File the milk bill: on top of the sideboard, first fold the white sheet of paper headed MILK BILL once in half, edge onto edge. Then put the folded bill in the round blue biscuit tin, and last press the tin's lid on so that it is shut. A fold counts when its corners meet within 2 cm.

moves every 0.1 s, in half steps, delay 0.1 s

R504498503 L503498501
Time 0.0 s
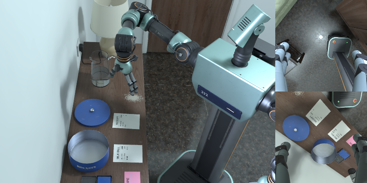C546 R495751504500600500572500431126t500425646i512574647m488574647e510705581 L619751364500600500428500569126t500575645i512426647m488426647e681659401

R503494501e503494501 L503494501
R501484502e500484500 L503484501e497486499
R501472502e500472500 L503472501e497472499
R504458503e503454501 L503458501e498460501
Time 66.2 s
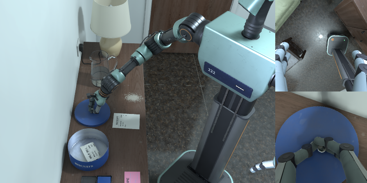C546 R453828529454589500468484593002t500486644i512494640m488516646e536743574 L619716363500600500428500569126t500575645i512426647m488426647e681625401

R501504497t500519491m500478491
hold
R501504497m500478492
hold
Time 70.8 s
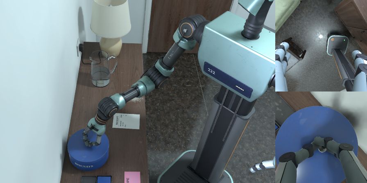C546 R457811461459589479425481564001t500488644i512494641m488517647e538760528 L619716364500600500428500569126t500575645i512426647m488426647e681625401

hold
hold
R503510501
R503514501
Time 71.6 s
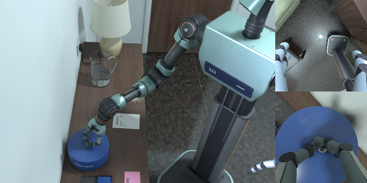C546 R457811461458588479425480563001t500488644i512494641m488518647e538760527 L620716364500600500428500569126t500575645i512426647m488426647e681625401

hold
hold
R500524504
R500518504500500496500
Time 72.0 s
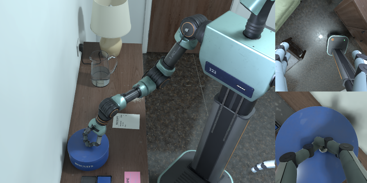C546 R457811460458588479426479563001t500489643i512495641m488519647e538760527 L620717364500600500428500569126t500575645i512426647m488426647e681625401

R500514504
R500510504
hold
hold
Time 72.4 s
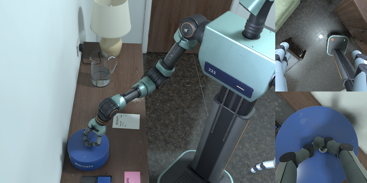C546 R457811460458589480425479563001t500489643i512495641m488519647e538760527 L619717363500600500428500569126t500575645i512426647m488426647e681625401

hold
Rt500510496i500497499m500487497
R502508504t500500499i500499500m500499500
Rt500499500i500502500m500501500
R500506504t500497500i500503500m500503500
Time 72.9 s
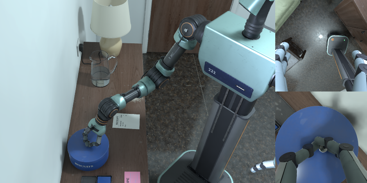C546 R457811460459589480425480563002t500488644i512495641m488519647e538760527 L619716363500600500428500569126t500575645i512426647m488426647e681625401

Rt500496500i500504500m500504500
R502504504t500490501i500514503m500508500
R502502504t500478502i500529505m500517500
R502498504t500468502i500535505m500525499
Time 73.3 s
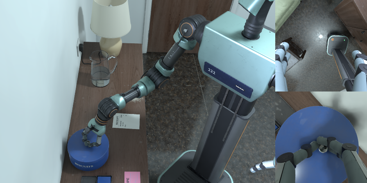C546 R457811460459589479425480563011t500485643i512503642m488524647e538760527 L619716363500600500428500569126t500575645i512426647m488426647e681625401

R504488503t500464501i500528503m500515499
R505476502t500467499i500518501m500504499
R509456505t500476498m500497500
R513436509t500503501
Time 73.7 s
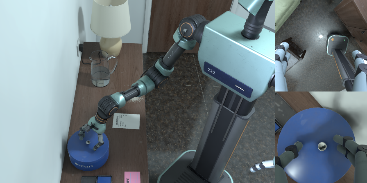C546 R457807461459589479425481563072t500448644i512535646m488541646e538760528 L619716364500600500428500569126t500575645i512426647m488426647e681625401

R528428520t500514502i500502500
R540424527t500516502
R546432529t500510501i500501500
R540440527
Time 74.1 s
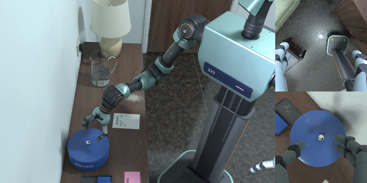C546 R463792464459589479425480564062t500458645i512537646m488538646e538760534 L619716364500600500428500569126t500575645i512426647m488426647e681625401

R532456520
R523468515
R513482509
hold
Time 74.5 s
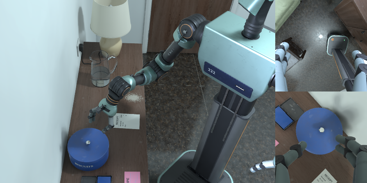C546 R469784468459589479425480564060t500461646i512537646m488538646e538759540 L619716363500600500428500569126t500575645i512426647m488426647e681625401

hold
R501498502
hold
hold
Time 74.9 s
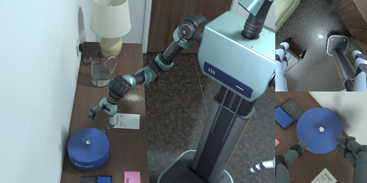C546 R470784468459589479425481564060t500461646i512537646m488538646e538759540 L619716363500600500428500569126t500575645i512426647m488426647e681625401

hold
hold
hold
hold
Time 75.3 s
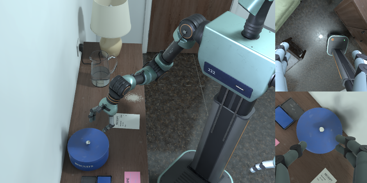C546 R470784468459589479425481564060t500461646i512537646m488538646e538759540 L619716363500600500428500569126t500575645i512426647m488426647e681625401

done
